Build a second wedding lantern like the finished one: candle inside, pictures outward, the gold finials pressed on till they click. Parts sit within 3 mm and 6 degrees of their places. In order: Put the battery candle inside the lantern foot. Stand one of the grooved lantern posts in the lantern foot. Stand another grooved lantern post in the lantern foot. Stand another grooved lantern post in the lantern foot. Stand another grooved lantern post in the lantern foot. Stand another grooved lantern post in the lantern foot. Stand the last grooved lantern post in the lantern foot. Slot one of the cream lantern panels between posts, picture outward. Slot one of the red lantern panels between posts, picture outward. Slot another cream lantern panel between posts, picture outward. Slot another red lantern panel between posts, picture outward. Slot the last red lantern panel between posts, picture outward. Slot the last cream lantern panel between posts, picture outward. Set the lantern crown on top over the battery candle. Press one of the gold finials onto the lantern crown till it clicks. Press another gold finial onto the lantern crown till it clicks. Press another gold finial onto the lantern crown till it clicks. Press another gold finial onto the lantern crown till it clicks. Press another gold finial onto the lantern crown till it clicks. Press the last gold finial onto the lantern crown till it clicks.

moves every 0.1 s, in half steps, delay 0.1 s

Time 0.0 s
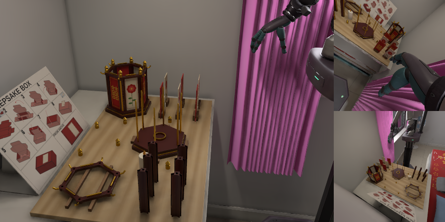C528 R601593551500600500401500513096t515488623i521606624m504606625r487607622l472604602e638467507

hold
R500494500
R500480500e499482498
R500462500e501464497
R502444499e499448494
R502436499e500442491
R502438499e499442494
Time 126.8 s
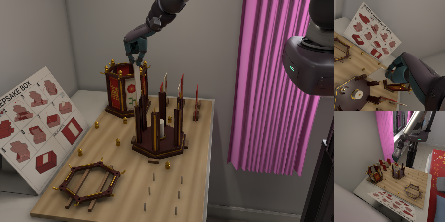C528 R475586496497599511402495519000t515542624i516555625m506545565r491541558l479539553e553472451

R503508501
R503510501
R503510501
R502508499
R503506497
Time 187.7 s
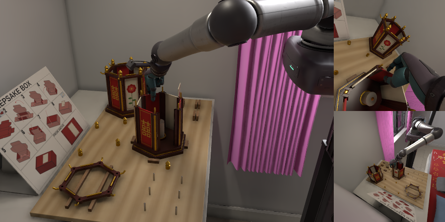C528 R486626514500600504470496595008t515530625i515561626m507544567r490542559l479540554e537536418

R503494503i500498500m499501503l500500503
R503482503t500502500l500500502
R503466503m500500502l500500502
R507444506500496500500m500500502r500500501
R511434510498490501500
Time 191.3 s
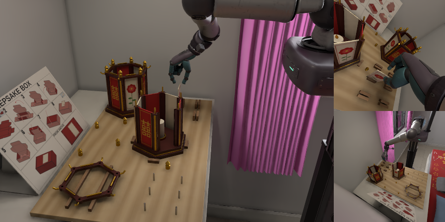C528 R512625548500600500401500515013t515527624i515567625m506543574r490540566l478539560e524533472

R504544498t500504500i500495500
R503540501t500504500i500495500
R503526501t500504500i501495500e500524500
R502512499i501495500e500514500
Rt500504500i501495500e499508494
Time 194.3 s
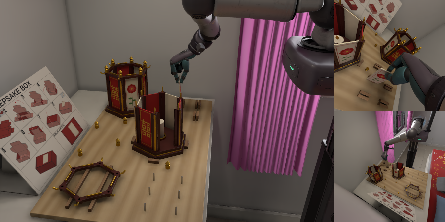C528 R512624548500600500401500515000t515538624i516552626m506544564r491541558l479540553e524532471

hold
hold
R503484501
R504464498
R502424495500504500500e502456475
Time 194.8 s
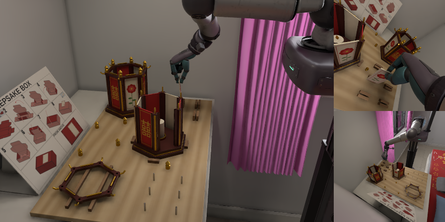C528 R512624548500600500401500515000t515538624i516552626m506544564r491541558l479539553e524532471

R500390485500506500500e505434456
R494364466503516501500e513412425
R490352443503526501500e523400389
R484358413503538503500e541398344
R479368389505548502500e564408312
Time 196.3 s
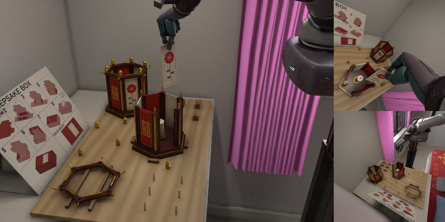C528 R500572495502600510444493583000t515539624i516552626m506544564r491541558l479539553e564512395

R486556419504542500500e528622468
R491576449502528499500e513588485
R497574477500514500500e506558493
R501558493
R504532498
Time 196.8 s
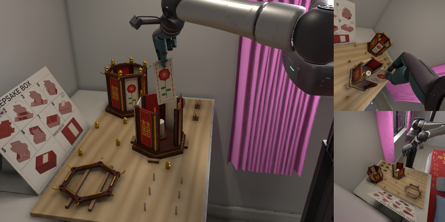C528 R497582479506599513468490594000t515539624i516552626m506544564r491541558l479539553e570535387

hold
hold
hold
hold
hold
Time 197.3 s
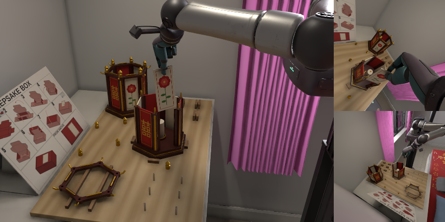C528 R497586478506599512469490595000t515539624i516552626m506544564r491541558l479539553e571537387

R502498504
hold
hold
R503500503502500499500
R504500505504500498500
hold
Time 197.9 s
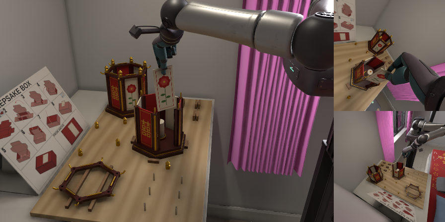C528 R497586479506599513469490594000t515539624i516552626m506544564r491541558l479539553e571537387

R503498503504500498500
hold
hold
hold
R503500501
R503504501
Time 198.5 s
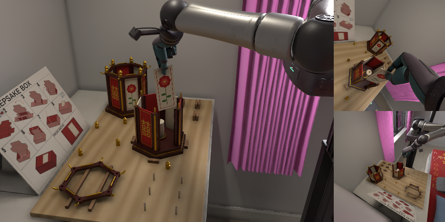C528 R497586479507599515469488594000t515539624i516552626m506544564r491541558l479539553e571538387

R503508501501500502500
R503510501
R501510502
R500508500
R498506501
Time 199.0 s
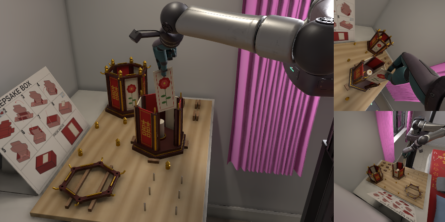C528 R497588479506599515469487594000t515539624i516552626m506544564r491541558l479539553e571540387

R497504499
R500504500
R503504503499500503500
R511508506498500505500
R517510508495500509500
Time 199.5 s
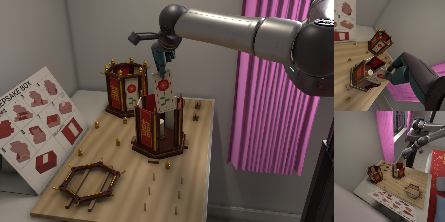C528 R496589478506599515469487594000t515539624i516552626m506544564r491541558l479539553e571540387

R522514510493500514500
R525512513494500516500e516496493
R520510511e515504494
hold
hold
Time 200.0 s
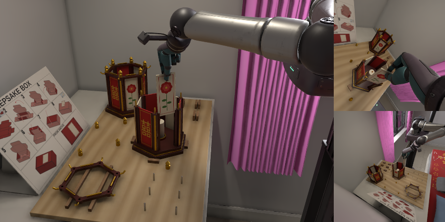C528 R500592480498599512470488595000t515539624i516552626m506544564r491541558l479539553e574539385

hold
hold
R503512503
R503530501
R503560501498502501500
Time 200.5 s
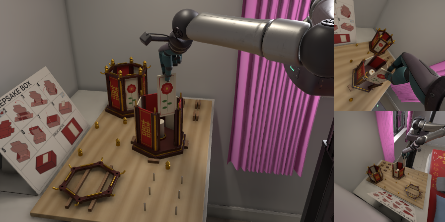C528 R500593480497599512470488595000t515539624i516552626m506544564r491541558l479539553e574540385

R503586501e500546504
R503602501e501558506
R503608503e503566507
R503608503
R503600503
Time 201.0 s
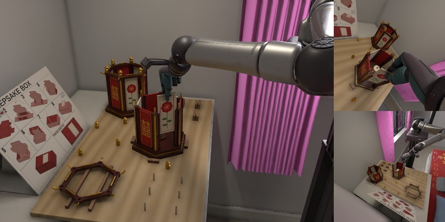C528 R500611480497599511471488595000t515539624i516552626m506544564r491541558l479539553e574549386

R503580501
R503556501
R503530503
hold
hold
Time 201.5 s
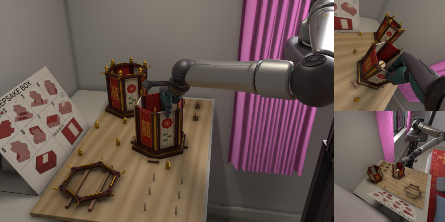C528 R500625480497599511471489595000t515539624i516552626m506544564r491541558l479539553e574557388

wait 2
R501500502t501504499i501496499
Rt501500500i500501500
Rt500498500i500502500
Rt500496500i499504500
Rt500490500i498514500m500499502r500500502l500500502
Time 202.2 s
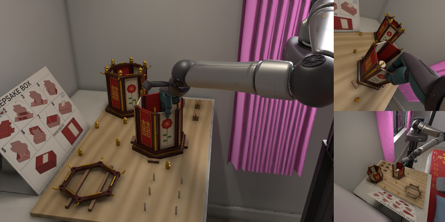C528 R500625480497599511471489595000t515537625i517552626m506544564r491541558l479539553e573557388

R503500501t500486499i497521499m500499505r500498503l500500503
Rt500491500i498518500m500500506r500499506l500499503
Rt500498500i499506499m500500502
Ri500498500m500500502l500500502
R503484503m500500502r499500502l500500502e505502498
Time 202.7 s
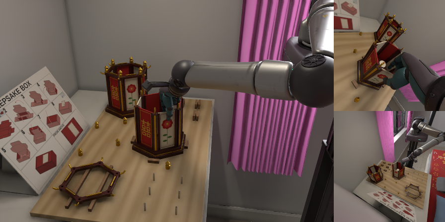C528 R500626480497599511471489595018t515525624i514571626m506544570r491540563l479539556e574557388

R503466503m500501503e505492496
R503438501m500500502r500500502l500500502
R503418501m500500502
R501420502i500499500m500500502
R503438503l500500501
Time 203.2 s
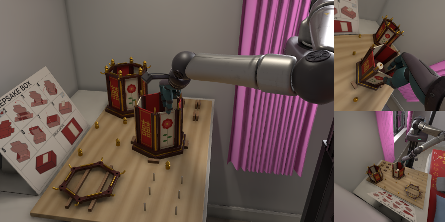C528 R500618480497599511471489595014t515527624i515567625m507544572r490540566l479539559e574553387

R502462504m500500502
hold
hold
R503498501
hold
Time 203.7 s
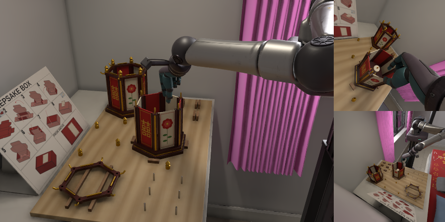C528 R500609480497599511471489595013t515527624i515567626m507543574r490540566l478539560e573548386

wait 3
Rt500497501i500505501m499500503
Rt500486502i500517502m499504519
Rt500472501i505529501m497522541
Rt501468499i505529499m497552546
Rt500473497i508522497m499558531
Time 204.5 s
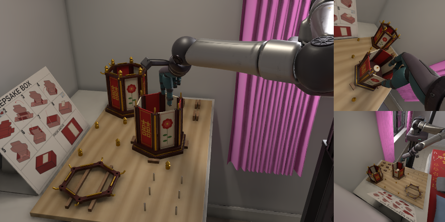C528 R500610480497599511471489595047t515508627i517589628m504552605r490540566l478539560e574548386

Rt500485497i506512497m502535511
Rm503520500
hold
R501496502t500504501i500496500m501495499
R499488498500498500500t500512501i500489500m500488500e504500498
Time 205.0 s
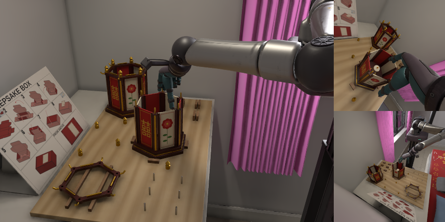C528 R500610480497599511471489595096t515488623i524603625m506605625r490540566l478539560e574548386

R492478491500492500500t500516501m500488500e504494498
R470482467497476499500t500513500m500487500e507484495
R445496439495456498500t500512500i500492499m500488500
R420524413495436498500t500513500i500488500m500488500
R405550398494424496500t500514500i500487500m500488500e481462506
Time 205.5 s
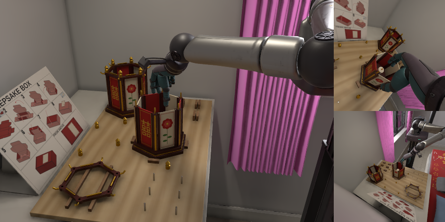C528 R495607475497599509460490591068t515505624i524591625m506586625r490540566l478539560e574545386

R397570390494418496500t500511500i500488500m500488500e469476514
R394582389494418496500t500510500i500488500m500490500e456498524
R398592392494420496500t500503500i500495500m500495500e453522527
R403602399494422496500t500502500i500495500m500497500e448552536
R413616407494430496500t500499500i500499500m501500500e451576541
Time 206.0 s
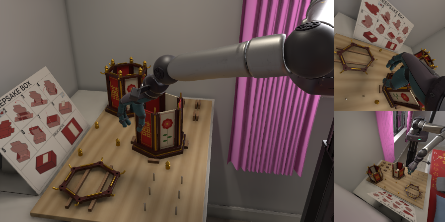C528 R474621453497600504418496556035t515522624i524572625m506570625r490540566l478539560e568542389

R424626417496438495500t500505499i500496499m500497499r500501499l501500499e453586547
R445630439497454497500t500503500i500498500m500499500l501500500e455578551
R464622459497468499500t500507499i500497499m500497499e456556548
R482596479497482499500t500500501i500500501m500501501e463532540
R494568492t500499500r500500501e467510530
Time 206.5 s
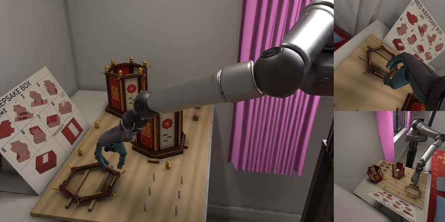C528 R459648436500600501402500518027t515526624i524568625m506568625r491541566l479539559e558556398

R499538498e478500519
Rt500499500e489496509
hold
hold
hold
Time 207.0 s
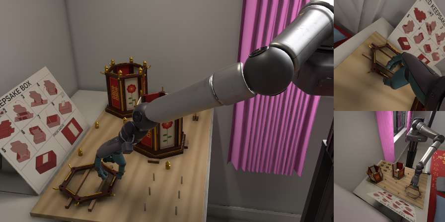C528 R458655435500600500401500515030t515524624i524569626m506569626r491540566l479539560e554557401

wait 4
R503514503
R503530503e490510513
R503540503501500502500e480506520
R502538504
R503526501
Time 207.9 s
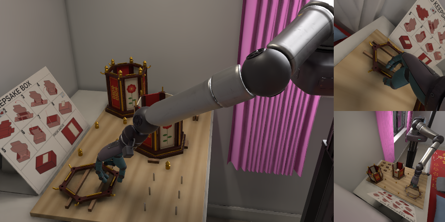C528 R459659435500600500401500515030t515524624i524569626m506569626r491540566l479539560e553558403

hold
hold
hold
hold
Rt500505500i500493500m500494500
hold
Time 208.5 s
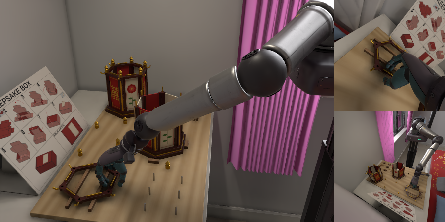C528 R459663435500600500401500515030t515524624i524569626m506569626r491540566l479539560e552559404

Rt500505500i500493500m500494500
Rt500505500i500493499m500494499
Rt500504500i500493500m500494500
Rt500504500i500494500m500494500
Rt500505500i500498500m500495500
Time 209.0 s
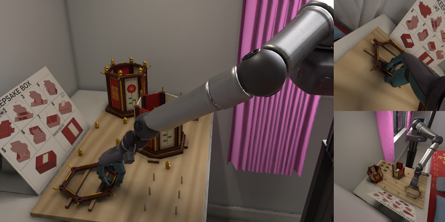C528 R459663435500600500401500515013t515531624i524559626m506560625r491540566l479539560e552559404

Rt500501499i500498499m500499499
Rt501509497i499494498m500497498r499500499l500500499
Rt501516494i498490496m500493496r499500497l500500498
Rt502521493i497488496m499491496l500500497
Rm499491496r500500497
Rr500500497l501501497
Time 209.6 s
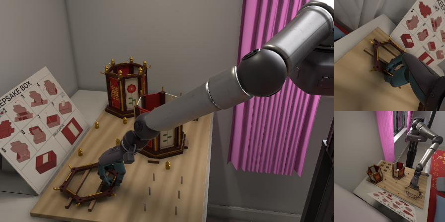C528 R459663435500600500401500515009t515533624i524556626m506557625r490540564l479539557e552559404

hold
Rr500500497l501501498
Rr500500497l500500498
hold
Rr500501497l500500498
hold
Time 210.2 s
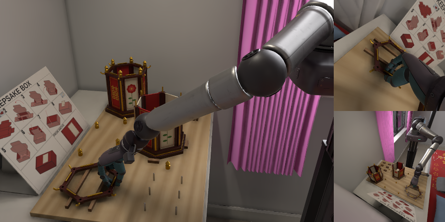C528 R459663435500600500401500515009t515533624i523556626m506557625r490540560l479540554e552559404

hold
Rl501499501
Rr500500499
hold
Rl501499501
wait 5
Re493494503
Re485482506
R502498504e477472512
R501494502e479472511
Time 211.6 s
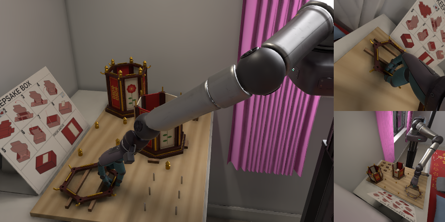C528 R459663435500600500401500515009t515533624i523556626m506557625r490541557l479538554e551558405

R503488501500500504500e494484501
R505482502501500508500
R505474502500500511500
R505470502501500513500
R504470500501500513500
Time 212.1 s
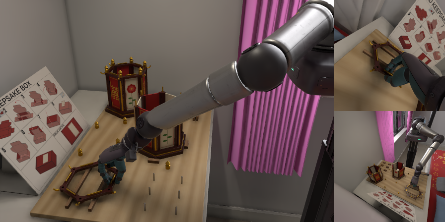C528 R459660435496600501401496515009t515533624i523557626m506557625r490541557l479538554e551556404

R503476501502500510500
R503484501
hold
hold
hold
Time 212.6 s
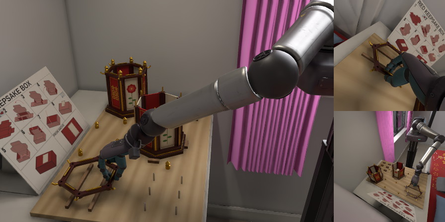C528 R459656435491600502402491515009t515533624i523557626m506557625r490541557l479538554e556558400

R503484501
R503464501
R503430501
R503398503
R508366508500504500500
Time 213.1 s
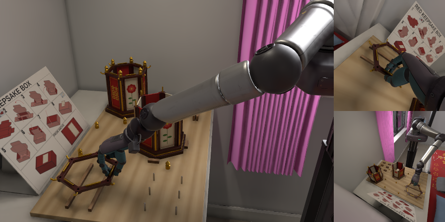C528 R459652435491600502402490515009t515533624i523557626m506557625r490541557l479538554e556554399

R514348516500508500500
R529344531500520500500
R545352548500530500500
R565372568498544501500
R577394582498552501500e527358517
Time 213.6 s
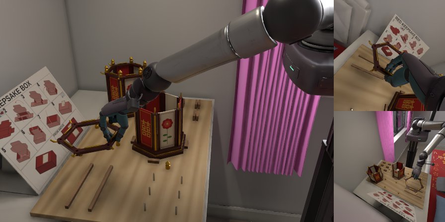C528 R463620440490600503404490527009t514533624i523557626m506557625r490541557l479538554e558527395

R589422592500560500500e538412501
R593444597500564500500e548482475
R598460603501570502500e555544452
R605470613501576502500e552588444
R606482617503578501500
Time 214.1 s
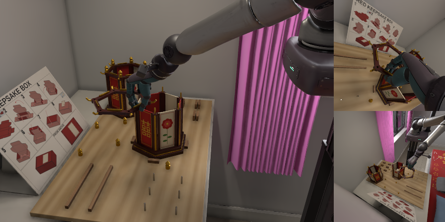C528 R481606459492600505425491565009t514533624i523557626m506557625r490541557l479538554e566512393

R603496614503576501500
R587516597503564501500
R562536571503546501500
R536548543503528501500e493568499
R520548522e496554500
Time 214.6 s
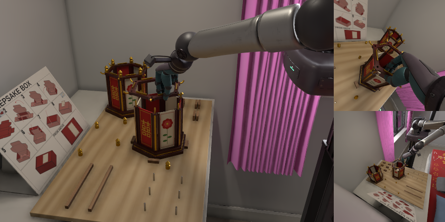C528 R498608478494599509460490591009t514533624i523557626m506557625r490541557l479538554e570528387

R511536510
R506520504
hold
hold
hold
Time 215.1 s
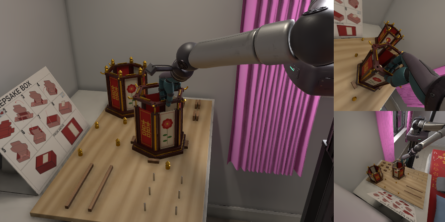C528 R500614480495599510464489593009t514533624i523557626m506557625r490541557l479538554e570535387

hold
R501500502
R501502502502500499500
R501504502
R501506502
R503506501
R503508501
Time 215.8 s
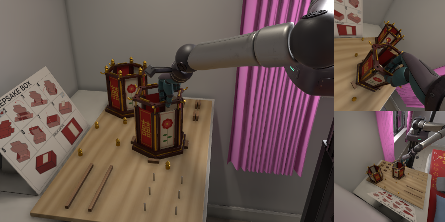C528 R500615480495599511464488593009t514533624i523557626m506557625r490541557l479538554e570536387

R503508501
R503508501
R503508503
R503510503
hold
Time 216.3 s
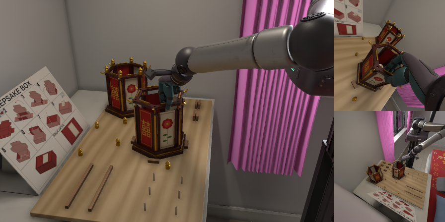C528 R500617480495599511464488593009t514533624i523557626m506557625r490541557l479538554e569538388

hold
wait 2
R501506502
R501512502
R501518502
R503516501
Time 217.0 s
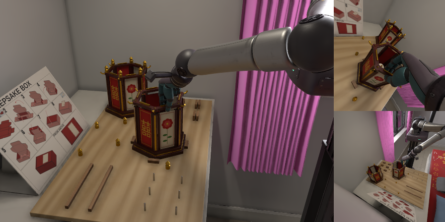C528 R500619480495599511464488593009t514533624i523557626m506557625r490541557l479538554e569539388

R503512501
hold
hold
R503500503
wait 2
R503502503t501510497i499494498m500495498
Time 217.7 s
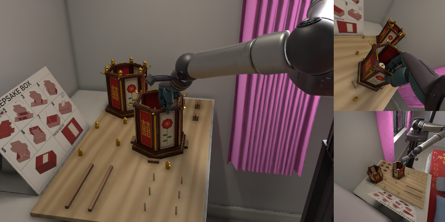C528 R500621480495599511464488593009t514533624i523557626m506558626r490541557l479538554e569540388

Rt499500500i500499500m500499500
Rt500498500i500502500m500502500
Rt500496500i500504500m500504500
R503502501t501490500i500515500m500512500r500500502l500500501
Rt501489500i500513499m500511500r500500504l500500503
Rt501495500i500508499r500499503
Rm500502499r500499506
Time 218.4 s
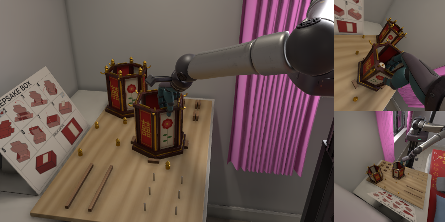C528 R500622480495599511464488593032t515522624i523570626m506569626r490541560l479538555e569540388

R501492502t500503500i500499500l500501503
R502482504
R503466503r500500502l500501503e508484494
R503448503e510476493
R503442501
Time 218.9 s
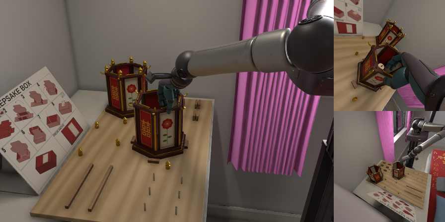C528 R500618480495599511464488593030t515524624i523569625m506569625r490540565l479539559e569539388

R501450502
R503466503
hold
hold
hold
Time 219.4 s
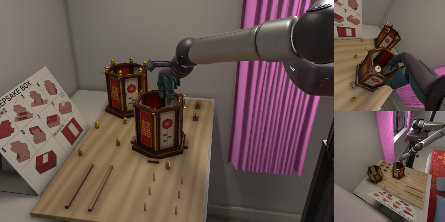C528 R500610480495599511464488593030t515525624i523569625m506569625r490540566l479539560e570534387

R501498502
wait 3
R503498501
hold
Re504508498
Re505514498
Re507516497
R503496501e509518496
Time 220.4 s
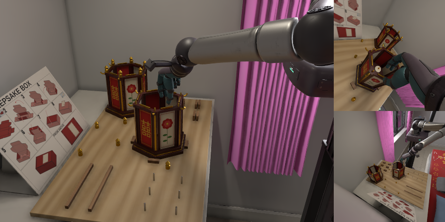C528 R500610480495599511464488593030t515525624i523569625m506569625r490540566l479539560e571535387

Re509518496
Re510520498
Re508524499
Re510528498
Re510530498
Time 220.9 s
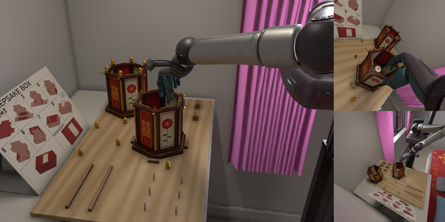C528 R500610480495599511464488593030t515525624i523569625m506569625r490540566l479539560e572538386

Re510528498
Re508528499
R503500503e508526499
Re509524500
Re509528500
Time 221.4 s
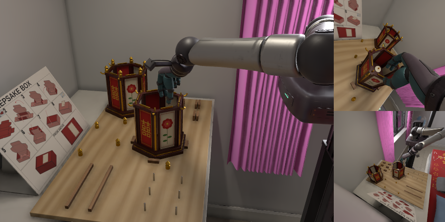C528 R500610480495599511464488593030t515525624i523569625m506569625r490540566l479539560e574544386

Re509532500
Re509534500
Re507530501
R502500504
Re504516500
